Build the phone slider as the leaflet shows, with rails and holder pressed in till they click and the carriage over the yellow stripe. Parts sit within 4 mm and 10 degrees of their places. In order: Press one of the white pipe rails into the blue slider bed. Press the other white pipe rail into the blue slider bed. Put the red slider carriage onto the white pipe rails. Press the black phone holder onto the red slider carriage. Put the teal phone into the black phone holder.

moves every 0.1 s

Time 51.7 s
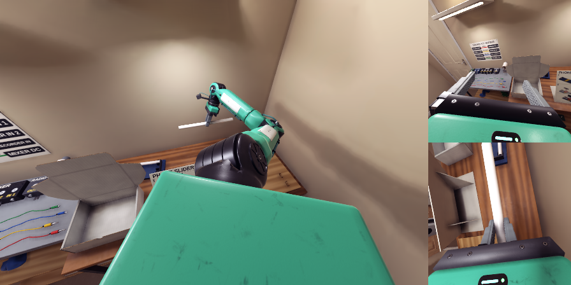C545 R482636421469592474475518595021e556600361 L380549201442528577580539546110e421609103 E422545

R451489484500501500500
R451490483
R451492482500501501500
R451494481
R451496480500501501500
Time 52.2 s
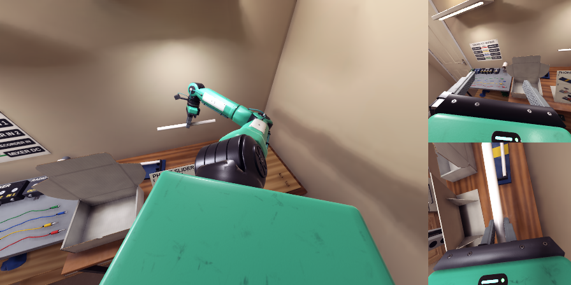C545 R454632412469592475476518595021e546597369 L380549201442528577580539546110e421609103 E422545

R451498480
R451500479501501501500
R451502479501502501500e472493513
R451504478e469495512
R452506478500501501500e467490513
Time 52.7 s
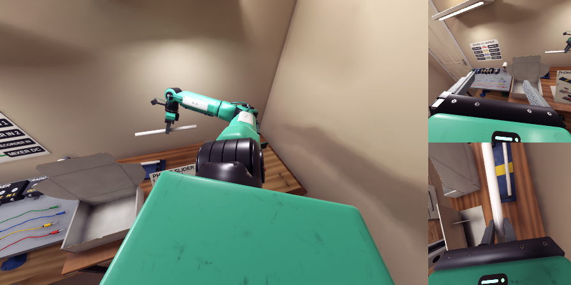C545 R426634400468592476478517596021e531591377 L380549201442528577580539546110e421609103 E422545

R454509479e466492511
R456511480500501501500e464505505
R456513480e461516500
R455516479500501501500
R455520479
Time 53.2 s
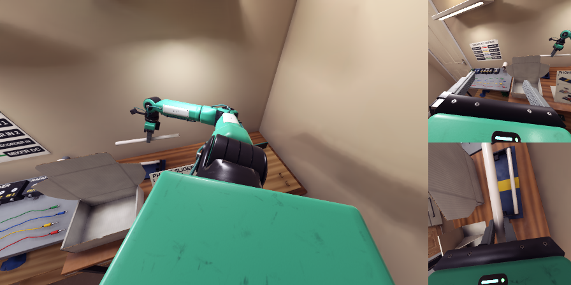C545 R401642389468591476480518596021e511595379 L381549201442528577580539546110e421609103 E422545

R456523479501501501500
R457525480501501501500
R459528480
R462533482
R465536483500501501500
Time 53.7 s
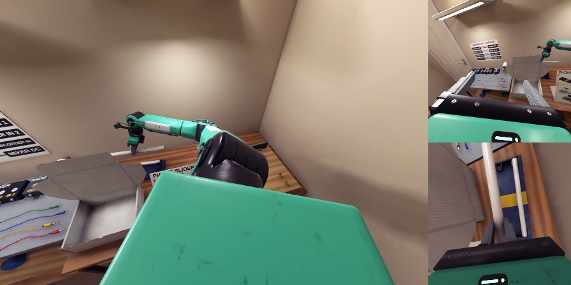C545 R378659380467591476481518596021e489609370 L381549201442528577580539546110e421608103 E422545

R468539485
R471543487501501500500
R476546489
R481547491e469515474
R487543493
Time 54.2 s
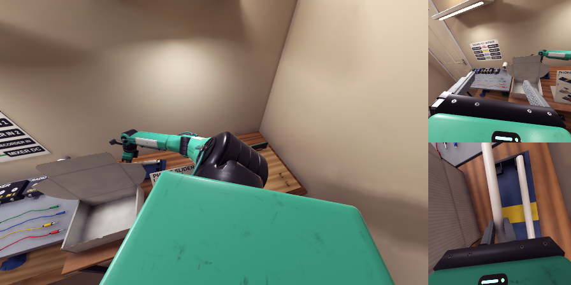C545 R364683374467591477482518597021e472618358 L381549201442528577580539546110e421609103 E422545

R493536495501500501500
R498526498
R500518499
R501511499
R501507498
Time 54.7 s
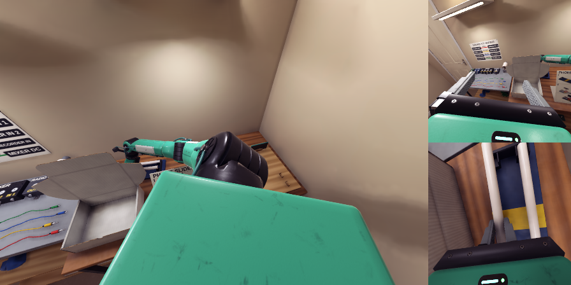C545 R363695373466591477482517597021e465620352 L381549201442528577580539546110e421609103 E422545

R501504499
hold
hold
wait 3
R502497499
hold
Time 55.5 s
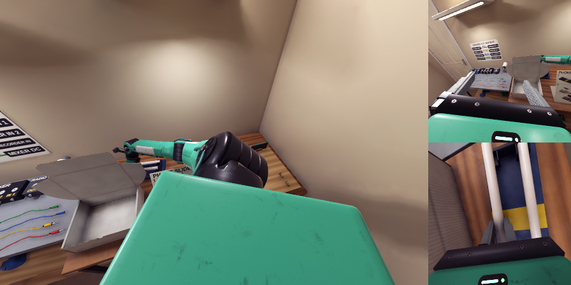C545 R363696373466591477482517597021e465621352 L381549201442528577580539546110e421609103 E422545

hold
hold
R501503500500501500500
R501508500
R501509500
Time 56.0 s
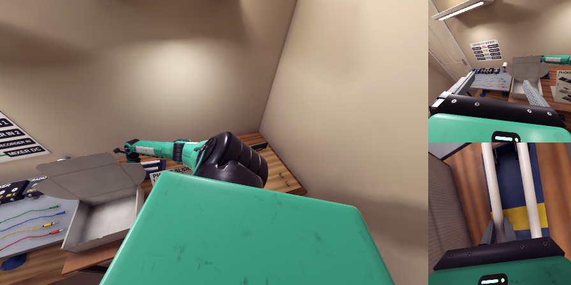C545 R363698373466591478483517597021e464621351 L381549201442528577580539546110e421609103 E422545

R501509499
R501509499
R501508499
R501507500
R501506499
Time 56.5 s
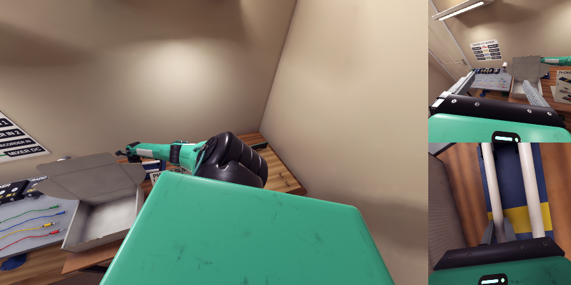C545 R363703373466591477483518597021e461621348 L381549201442528577580539546110e421609103 E422545

R501506499
R501508499501500499500
hold
hold
R501504499
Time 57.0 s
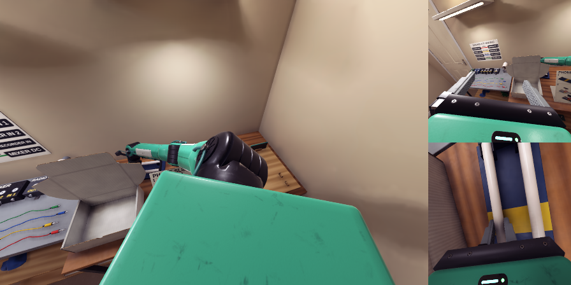C545 R362703374466591478483517597021e459621348 L380549201442527577580539546110e420609104 E422545

R501499500500500500500
R502497500
R502495500
hold
R501495499
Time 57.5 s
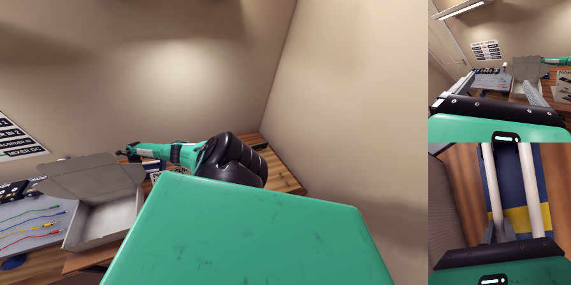C545 R363703373466591478483518597021e462621349 L381549201443528577580539546110e421608103 E422545

hold
hold
R501497499
R501498499500500500513
hold
hold
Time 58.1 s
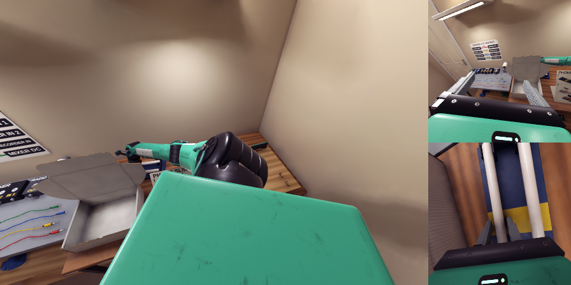C545 R362702373466591477483518597034e461621349 L381549201442528577580539546110e421609103 E422545

R502500500
R502499500
R502489499
R503478500
R507466508e515496513
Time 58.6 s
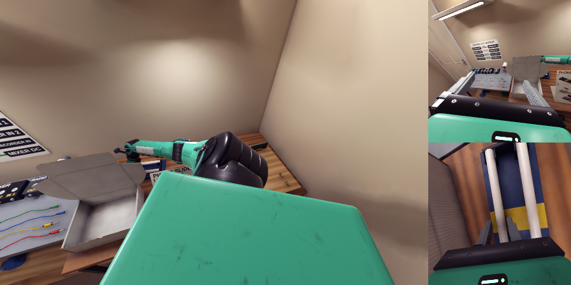C545 R363696374467591477483518597034e464620351 L381549201443528577580539546110e421609103 E422545

R513459515e518493517
R519458521
R525460523
R530464524
R534467523500500500503
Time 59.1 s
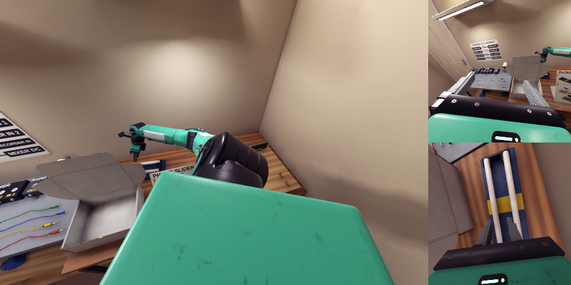C545 R376675386466592478483517597034e479615363 L381549201443528577580539546110e421609103 E422545

R539470521
R542474520
R545478518e539487515
R548482516499499500500
R550486514500498500500
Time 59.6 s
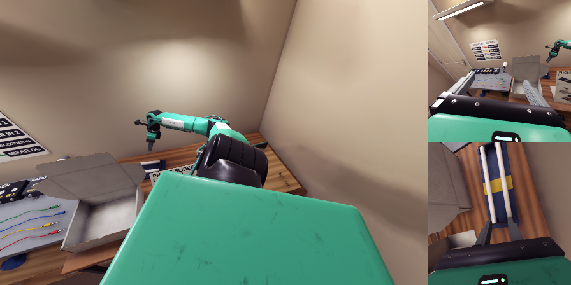C545 R400662397466591478482517597037e502606373 L381549201443528577580539546110e421608103 E422545

R550488512501498501503
R550491510501498501500
R549493508500497500500e540475505
R547495505501497500500e537489497
R546497504501497500500e536505489
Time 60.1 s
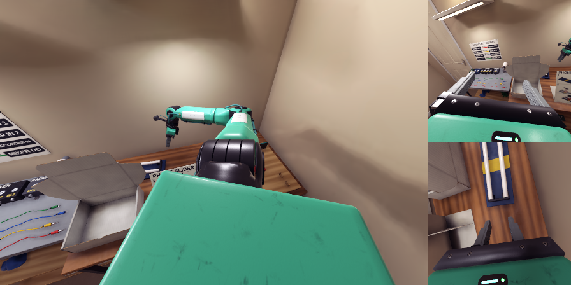C545 R426659402466592479478514596040e527593377 L380550201443528577580539546110e421609103 E422545

R548500503501497500503e537509486
R551502503501496501500e539507484
R554503502502496501500e539507481
R555504501502496501500
R555505500502496500500
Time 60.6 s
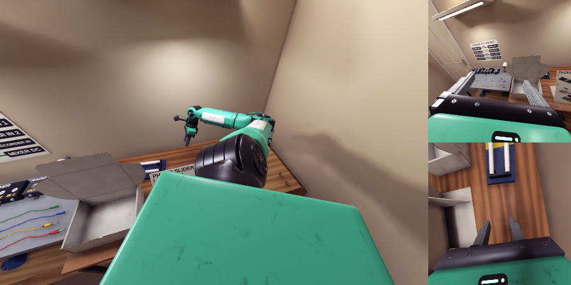C545 R454660404466592479470511595043e549597367 L380549201443528577580539546110e420609103 E422545

R554507499502496500500
R553508498501496501504
R553509497501496501500
R553509496502496501500e529507471
R553509496502496501500e524516466
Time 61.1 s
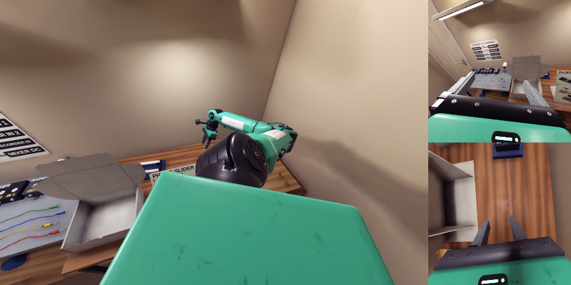C545 R484665404465592480463507593047e567601352 L380549201443528577580539546110e420609103 E422545

R553510495502496501500e521515467
R552511495502496501500e518514468
R552511495502496501504e515515468
R551511494501497501500e513511470
R551512493501497501500e513507473
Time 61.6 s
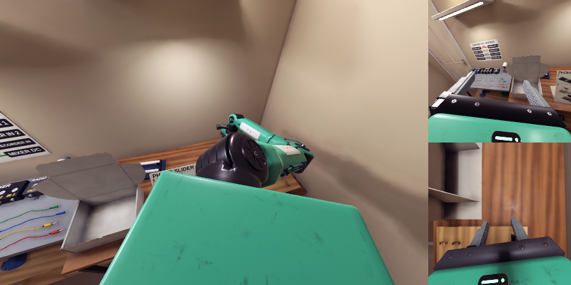C545 R512671402465591480456503590051e577609334 L380549201443528577580539546110e420609103 E422545

R551512493502497501500e512504475
R552512493501497500500e510505476
R552512493501497500500e508504479
R551513493501498501504e507504480
R551512492501498500500e507500484
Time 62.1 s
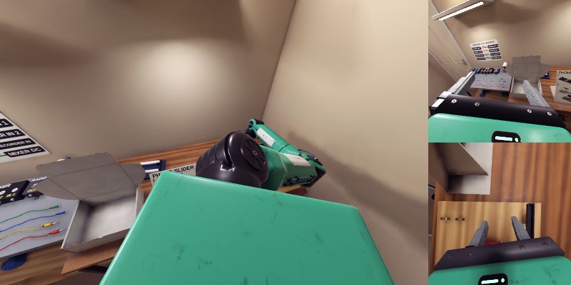C545 R541679398464591480451500587055e582611321 L380549201443528577580539546110e420609103 E422545

R551513492e507497487
R551513493e503502489
R549513494e498508490
R544513494500500500500e499504495
R534513495e501499499
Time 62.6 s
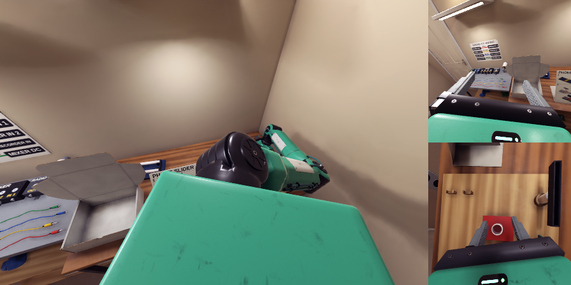C545 R567686395464591480451500587055e584613316 L380549201443528577580539546110e420609103 E422545

R523512497e500499501
R513509499e498501502
R506507500
R502505500
R501502499
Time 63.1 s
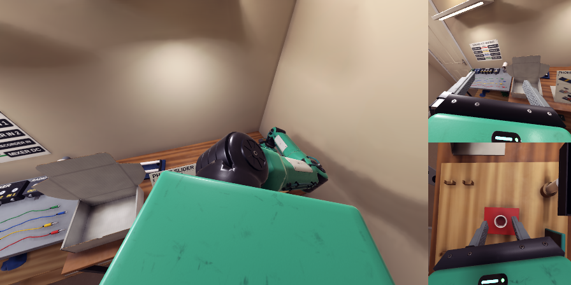C545 R572691394464591480451500587055e583613317 L380549201442528577580539546110e420609103 E422545

hold
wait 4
R499500500
hold
hold
hold
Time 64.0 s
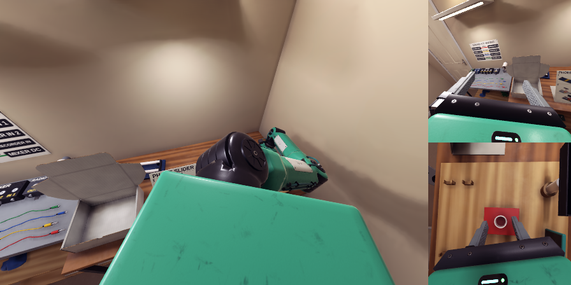C545 R571691394465591480451500587055e583613317 L380549201442528577580539546110e420609103 E422545

R500509499
R500519499
R500520500
R500517500
R501512499
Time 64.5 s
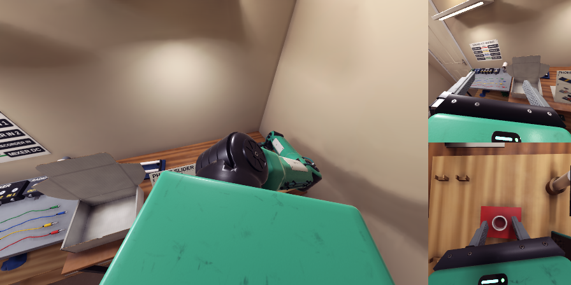C545 R571699394464591479451500587055e580616319 L380549201443528577580539546110e420609103 E422545

R501507499
hold
hold
R500499500501500500460
R500499500500500500460
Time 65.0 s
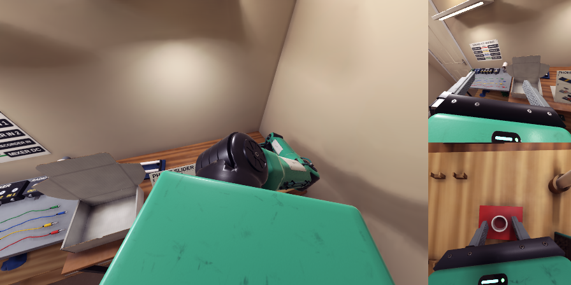C545 R571701394465591480451500587055e579616320 L380549201442528577580539546110e420609103 E422545

R500499499500500500460
R500500499500500500466
R501499499
R501493499
R500487499
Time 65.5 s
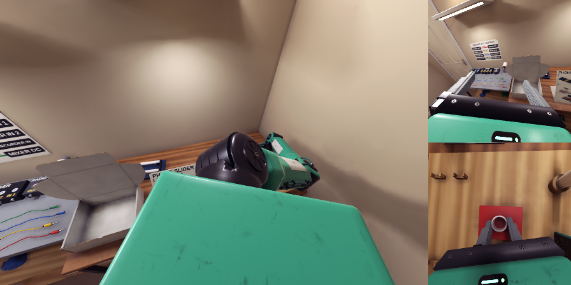C545 R571700394465591480451500587034e580616320 L380549201442528577580539546110e420609103 E422545

R499480499e506496493
R498476499
R497480499
R497487499
R499493499
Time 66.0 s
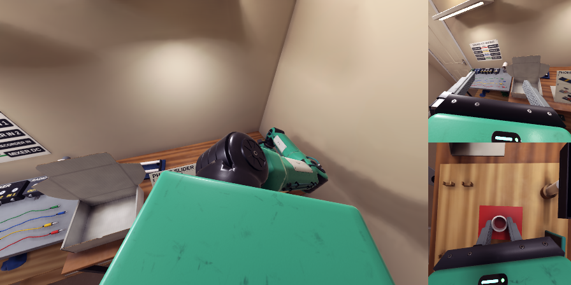C545 R570691394465591480451500587034e583613317 L380549201442528577580539546110e420609103 E422545

hold
hold
hold
R496490503
R491479508
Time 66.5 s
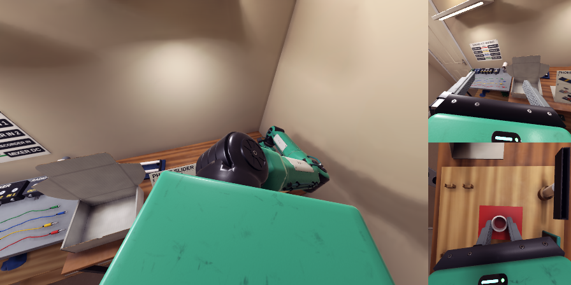C545 R569687395465591480451500587034e583612317 L380549201442528577580539546110e420609103 E422545

R483470515
R475465521e498494514
R469463523500501501500
R465464522
R464465521
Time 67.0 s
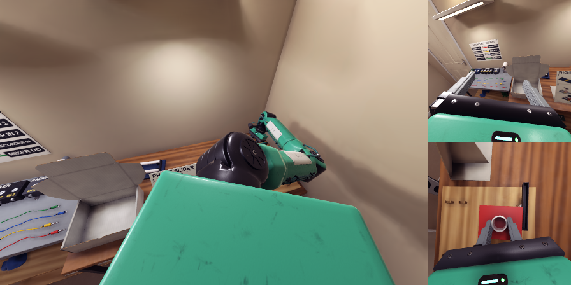C545 R553669407464591480452500588034e583608325 L380549201442528577580539546110e420609103 E422545

R462466519500501500500e492495521
R460467517e490497521
R458468515
R457469513
R456470511500501500500
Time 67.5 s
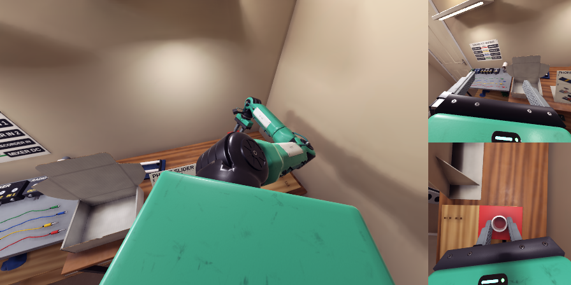C545 R529651416464591481453500588034e578605337 L380549201442528577580539546110e420609103 E422545

R455471509e486497522
R454472507500501501500e484498522
R452475505e483498521
R451476503500501500500
R451478500500501500500
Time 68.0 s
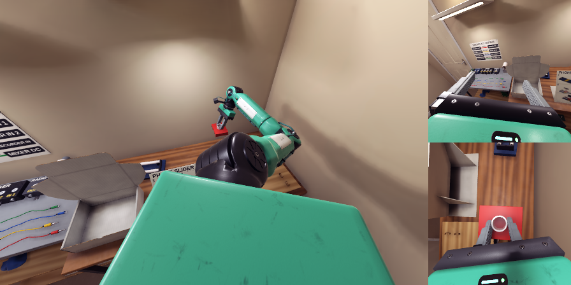C545 R502638420464591481455500589034e569602349 L380549201442528577580539546110e420609103 E422545

R450480498
R449482497500501501500
R448484495
R448487493500501500500
R448490491
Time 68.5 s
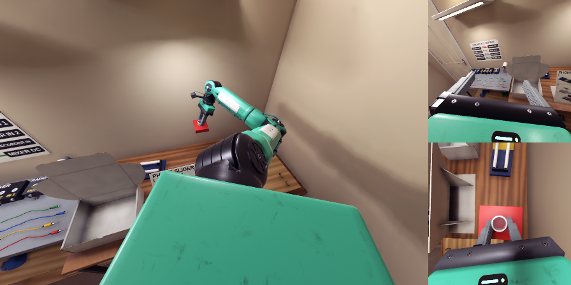C545 R473630417464592482456501590034e558599361 L380549201442528577580539546110e420609103 E422545

R448493489501501501500
R448495488501502501500
R448498487
R448502486
R449505485500501501500
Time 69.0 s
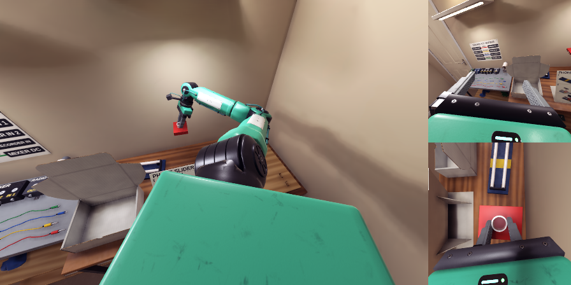C545 R443630411464592483458500591034e544592372 L380549201442528577580539546110e421609103 E422545

R450507484
R450510484500501501500
R452512484
R463510486500501500500e471472515
R474508490e477483509
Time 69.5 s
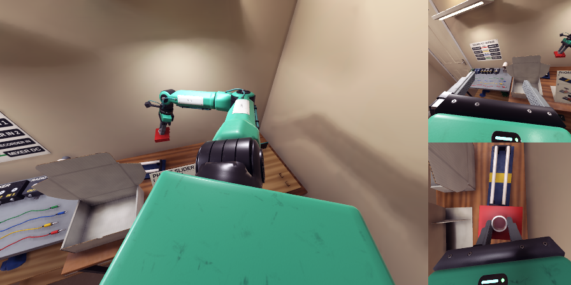C545 R419636403464592483459501591034e528577382 L380549201442528577580539546110e421609103 E422545

R479508492500501501500e481503503
R479509492e481526497
R471515488500501501500e472546492
R461519484e462549489
R456523482e456543487
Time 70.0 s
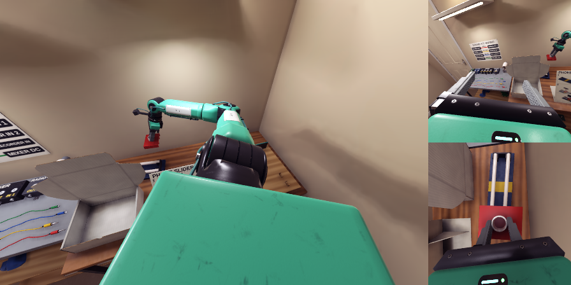C545 R401645397463591483461501592034e513592380 L380549201442528577580539546110e420609103 E422545

R455526482501501500500e455536485
R457529482e456532483
R460530483501501501500
R463532485
R464535486
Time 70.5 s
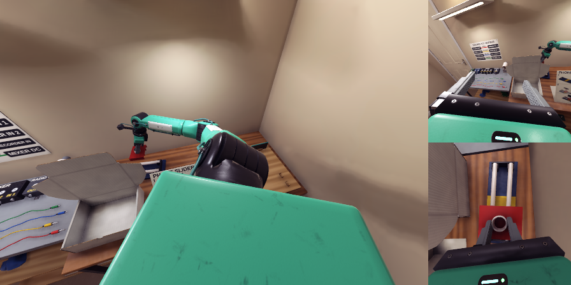C545 R378662388463591484462500592034e490608371 L381549201442528577580539546110e421609103 E422545

R466538486500501500500
R468540487
R474537490501501501500
R481531493
R489523496
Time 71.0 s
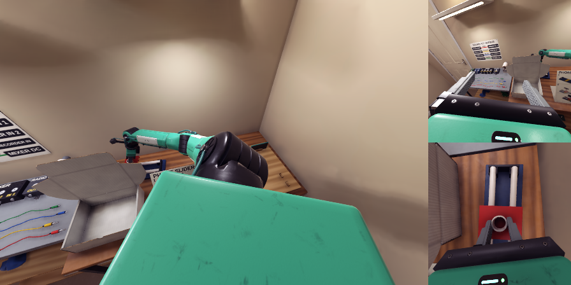C545 R363682383462591485462500593034e471615359 L381550201442528577580539546110e422609103 E422545

R495515497
R499510499
R500508499
hold
hold
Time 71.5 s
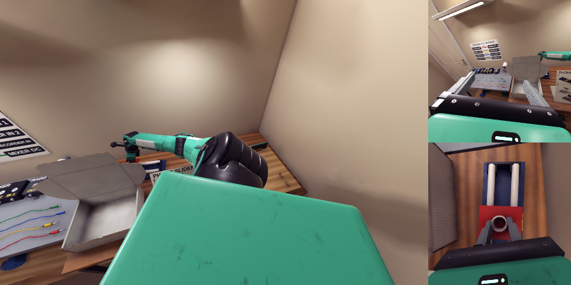C545 R361687382462591485463500593034e467617356 L381549201442528577580539546110e421609103 E422545

hold
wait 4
R502498500
hold
hold
hold
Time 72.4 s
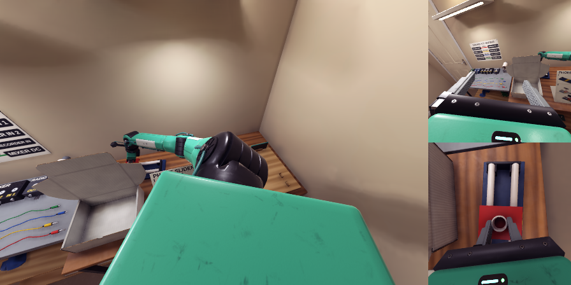C545 R361687383462591485463500593034e467617356 L381549201442528577580539546110e421609103 E422545

R501502499
R501506498
R501508498
R501508499
R501507499
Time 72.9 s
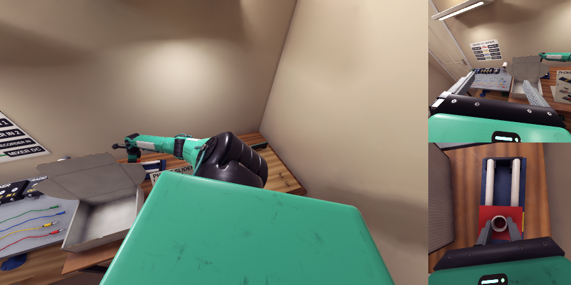C545 R361691382462591485463500593034e466617355 L381549201442528577580539546110e421609103 E422545

R501506499
R501504500
R501502499
hold
hold
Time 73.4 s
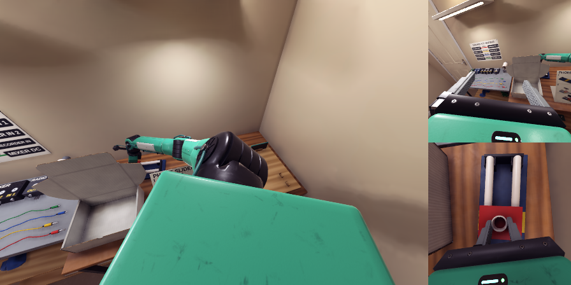C545 R361694382462591485463500593034e465618354 L381549201442528577580539546110e421609103 E422545

hold
R501499500500500500520
hold
hold
hold
R502493499
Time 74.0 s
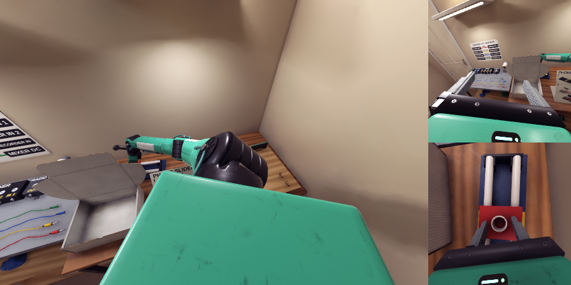C545 R361694383462591485463500593054e464618354 L381549201442528577580539546110e421609103 E422545

R502483499
R511474501e517500510
R527469504
R540470508
R546472509
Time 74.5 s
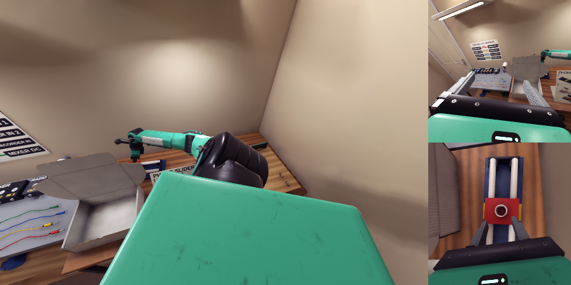C545 R371681385462591486463499593054e480617362 L381549201443528577580539546110e422609103 E422545

R549476509499500500500
R550478510
R550480510499501500497
R550481510e548478515
R552482510e547473513
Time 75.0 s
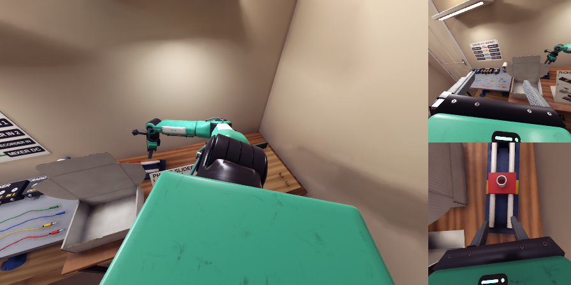C545 R398669390462591486464499593051e508606374 L381549201443528577580539546110e421609103 E422545

R552483510e546466513
R548485509499501500500e539459513
R540489507e530457511
R534491506e524463507
R533492505500500500497e525483499
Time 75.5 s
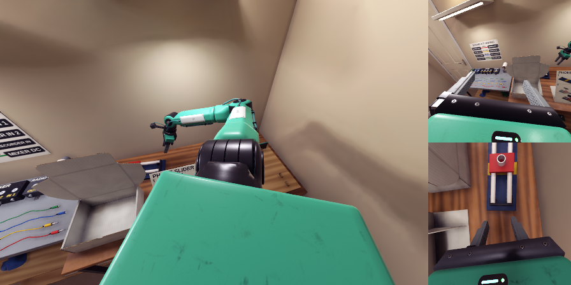C545 R421663395461591486465500594051e528584380 L380549201443528577580539546110e421609103 E422545

R535491505e532505489
R539491506e535514484
R544491508500501500500
R549492509500501500497
R552493509
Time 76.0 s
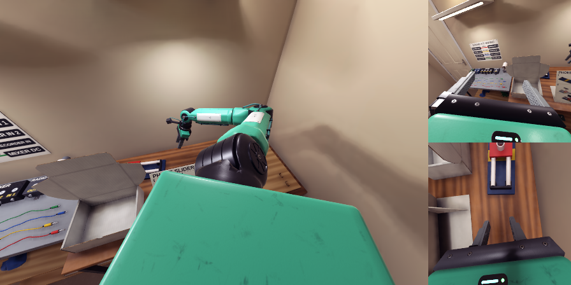C545 R444658400460591486466500594045e549589371 L380549201443528577580539546110e421609103 E422545

R553494510500501499500
R553495510e531518471
R553497510500501500500e527525468
R553500509e523522469
R553502509500501500496e518521470
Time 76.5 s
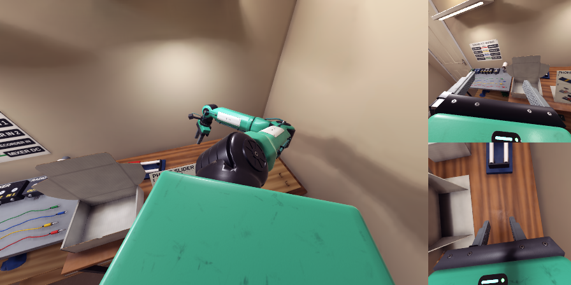C545 R473656407460591487468499595045e566599354 L380549201443528577580539546110e420609103 E422545

R553504509e515518473
R552507509499500500495e514510478
R552509510e510512479
R552510510500501499500e506515480
R551513509
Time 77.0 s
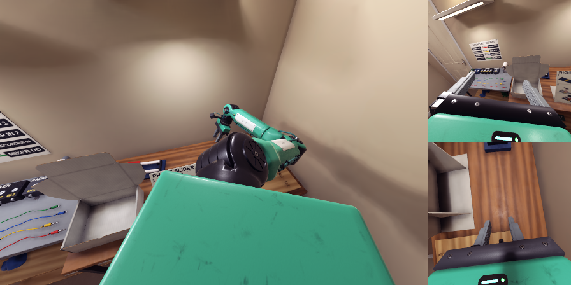C545 R502659413460591487469500595040e573607341 L380549201443528577580539546110e420609103 E422545

R550517508
R549520508
R548522509
R544524508500501500500
R539524507
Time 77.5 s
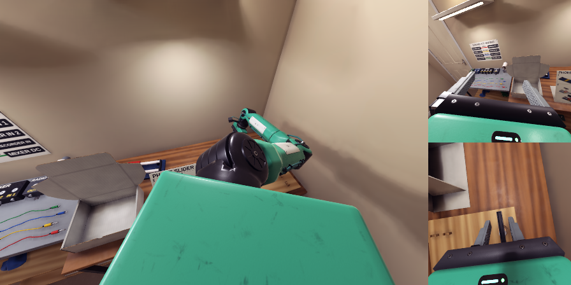C545 R528671418460591487469500595040e576607337 L380549201443528577580539546110e420609103 E422545

R529521505501500500500e496506500
R517516502
R508512500
R503508499
R501504499
